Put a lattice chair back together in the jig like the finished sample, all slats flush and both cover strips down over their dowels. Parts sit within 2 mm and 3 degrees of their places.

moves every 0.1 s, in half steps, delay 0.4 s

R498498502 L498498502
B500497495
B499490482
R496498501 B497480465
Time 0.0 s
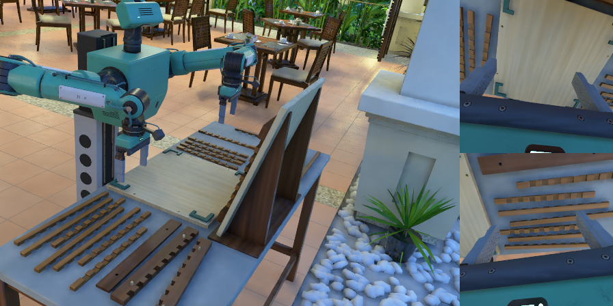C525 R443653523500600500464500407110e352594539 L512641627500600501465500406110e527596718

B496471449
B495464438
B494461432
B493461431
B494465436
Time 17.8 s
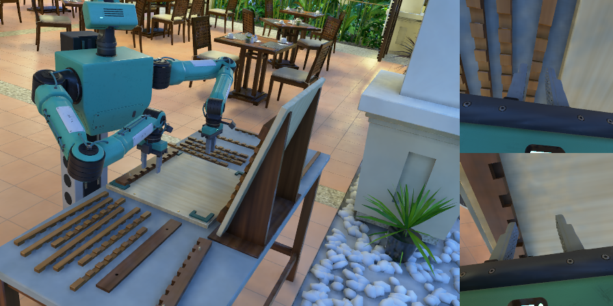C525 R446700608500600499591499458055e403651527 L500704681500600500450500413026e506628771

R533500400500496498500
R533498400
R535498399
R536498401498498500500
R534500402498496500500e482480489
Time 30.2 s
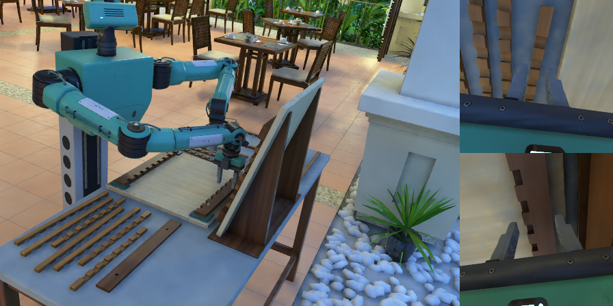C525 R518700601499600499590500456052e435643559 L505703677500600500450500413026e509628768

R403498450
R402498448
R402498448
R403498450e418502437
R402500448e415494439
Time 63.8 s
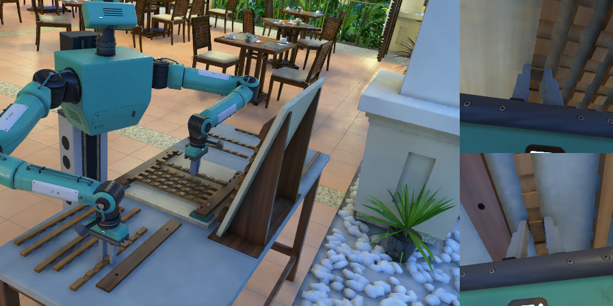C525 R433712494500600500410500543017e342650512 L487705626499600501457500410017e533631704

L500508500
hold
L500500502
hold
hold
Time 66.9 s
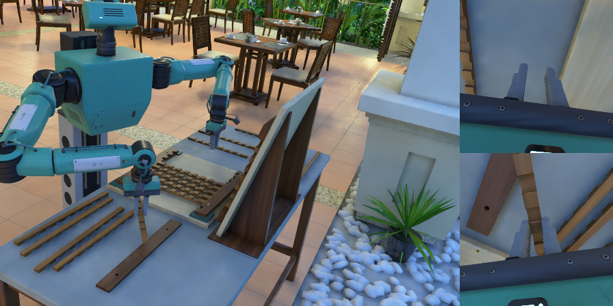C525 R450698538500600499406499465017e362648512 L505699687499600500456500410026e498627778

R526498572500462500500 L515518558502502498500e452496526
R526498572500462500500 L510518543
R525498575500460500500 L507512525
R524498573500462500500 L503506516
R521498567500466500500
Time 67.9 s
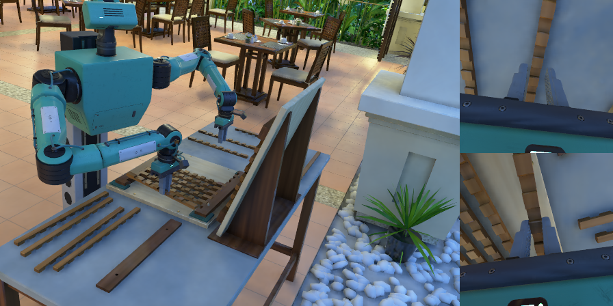C525 R464698575499600499448499414017e391651520 L513704713500600500455500411026e474626794

R499496504
hold
R498498500
hold
hold
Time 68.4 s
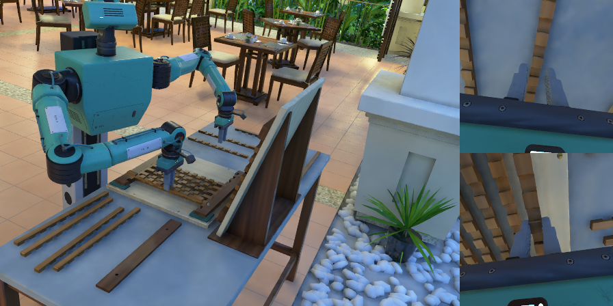C525 R466697580499600499456499410017e394651522 L513704713500600501455500411026e474626794

hold
R496500499
L496498499
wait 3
R495512497 L498518498
R493524497 L498536498
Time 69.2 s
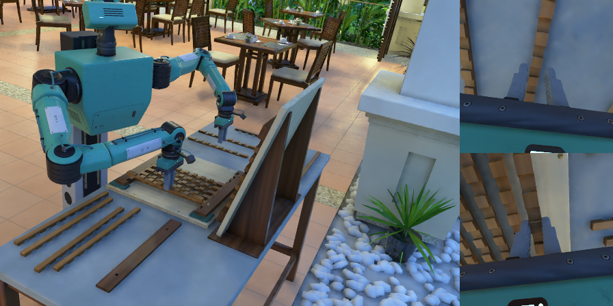C525 R466698580500600500456499410017e394651522 L513704713500600501455500411026e474626794

R495528497 L498542500
R498522498e500504502 L498536500
R498514500 L498524500
R498504502 L498512500500500500483
R499502504
R499504504
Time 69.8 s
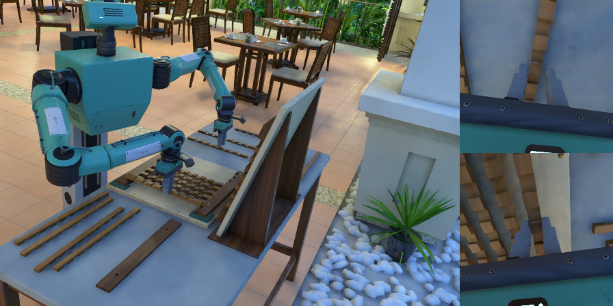C525 R466702580499600500456499410017e393653522 L513711713500600501455501411026e477625792

R498504500500500500500
R500504498
R500506498
R498508498
hold
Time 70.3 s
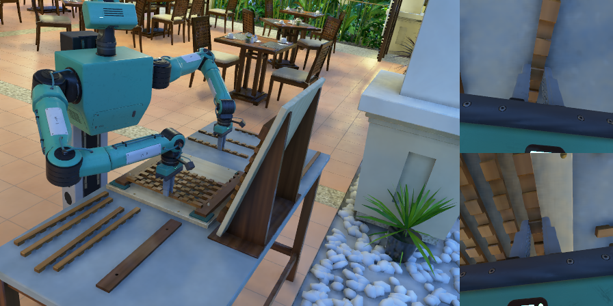C525 R466704580499600500456499410017e394653523 L513714712500600501455500411017e478625792

hold
hold
R496502501
R496506501500500500510
R496506501500500500509
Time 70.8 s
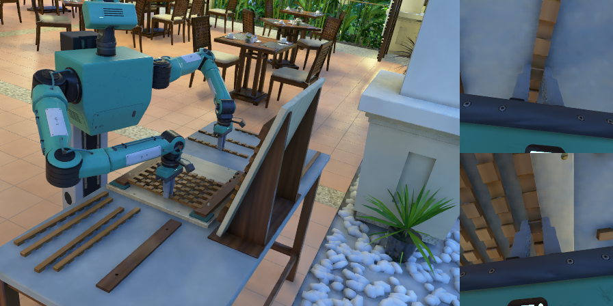C525 R466706580499600500456499410017e393654523 L513714712500600501455500411017e478625792

hold
hold
R498494500 L498494500
R498470500 L496476501e491506504
R498446498 L495456497e485508509
R493454495500496500500 L493442487
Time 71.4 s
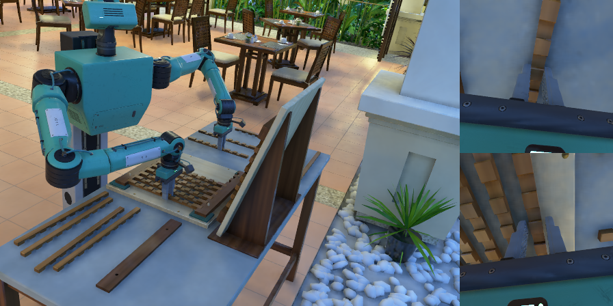C525 R466707580499600500456499410026e393655523 L513714713500600501455500411017e478625792

R486478489500490500500 L489442474
R477496478500482500500 L484452452
R472500471500476500500 L479464433
R464500464500468500500 L475478413500498500500
R459498459500464500500 L471490402
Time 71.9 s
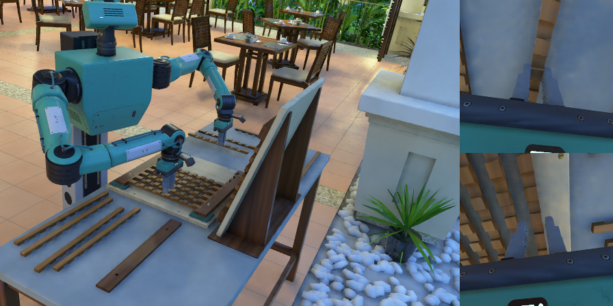C525 R465699580499600499458499409026e393651521 L512705711500600500455500411017e476626793

R455498456500462500500 L467498396
R454500454500462500500 L467498396
R455500456500462500500 L469496396
R455498456500460500500 L469496396498500500500e596498385
R455498456500460500500 L467498396
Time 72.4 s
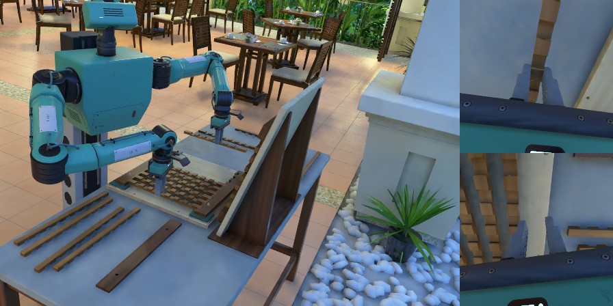C525 R457699571499600499483499401026e381649516 L507698691500600501456501410017e498627778

R457498456500462500500 L467498396
R457498456500462500500e440482487 L467498396
R457498456500462500500e441480489 L470496398
R457498456500462500500 L472498408
R455498458500462500500 L474498421e527500399
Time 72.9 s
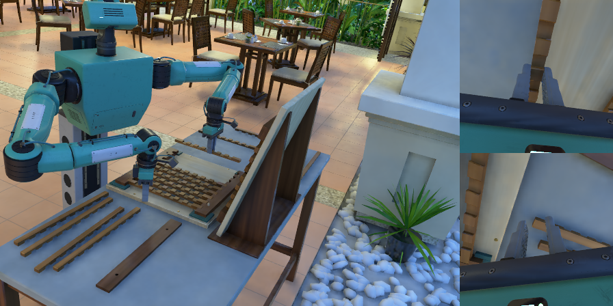C525 R446699559499600500518500402026e365646512 L499698663500600501456501410017e522627749

R455498458500462500500 L481498443e516498424
R455498458498462500500 L486498458e510500445
R457500457498462500500 L491500475e506500468
R457498457500462500500 L495500487
R457498457500462500500
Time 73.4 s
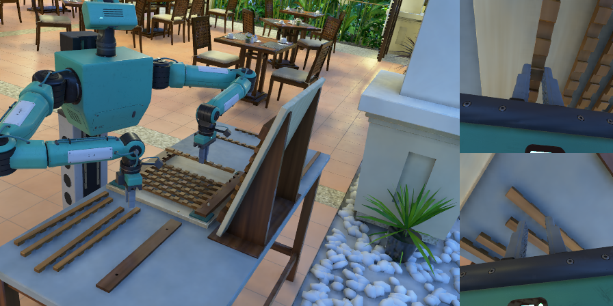C525 R435699547500600500551500414026e348641510 L492698640500600501456501410017e531627721

R457498457500462500500
R462504463500466500500 L500498502500498500500
R467510468500470500500
R475514474498476500500
R482514481498484500500 L498498500
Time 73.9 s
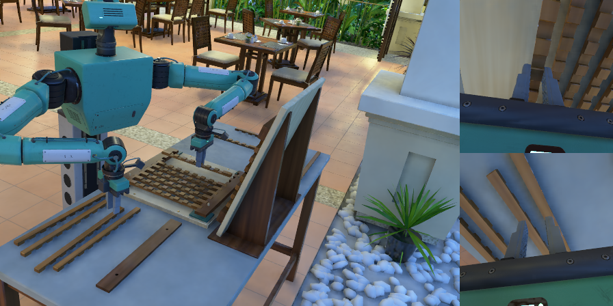C525 R424699536500600500577500436026e333638511 L491699634500600501456500410017e532627716

R488510490500490500500
R493506495
R498502500500498500500
hold
R498498502
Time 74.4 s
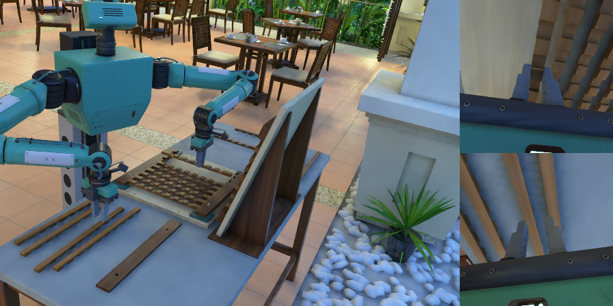C525 R417702528500600500589500455026e326638512 L491699634500600501457500410017e532627716

hold
hold
hold
R500498502 L501500504
R501498504
hold
